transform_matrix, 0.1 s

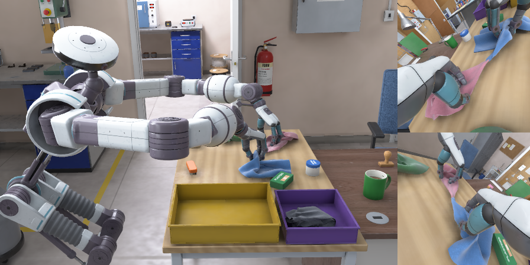R 812 14 38, 9 4 -100, 87 48 9, 2, tips 24 48 152, 30 77 153, 5 66 156. L 904 235 21, 3 -1 -100, -70 72 -2, 27, tips 23 -35 152, 30 -84 154, 6 -82 152. Base. Camera 621 -1490 757, -3 93 -37, 100 2 -3
right matrix: -0.485 0.870 0.086 0.812 0.874 0.483 0.040 0.014 -0.007 0.095 -0.995 0.038; gripper: 0.002; thumb: 0.024 0.048 0.152; index: 0.030 0.077 0.153; middle: 0.005 0.066 0.156
left matrix: -0.716 -0.698 0.026 0.904 -0.698 0.716 -0.006 0.235 -0.014 -0.023 -1.000 0.021; gripper: 0.027; thumb: 0.023 -0.035 0.152; index: 0.030 -0.084 0.154; middle: 0.006 -0.082 0.152
base: 0.000 0.000 0.000

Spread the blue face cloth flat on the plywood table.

right matrix: -0.486 0.870 0.078 0.812 0.874 0.485 0.036 0.010 -0.006 0.086 -0.996 0.034; gripper: 0.000; thumb: 0.025 0.073 0.142; index: 0.030 0.062 0.148; middle: 0.007 0.052 0.149
left matrix: -0.714 -0.700 0.002 0.905 -0.700 0.714 0.005 0.240 -0.005 0.002 -1.000 -0.006; gripper: 0.032; thumb: 0.021 -0.033 0.153; index: 0.030 -0.086 0.154; middle: 0.006 -0.084 0.154
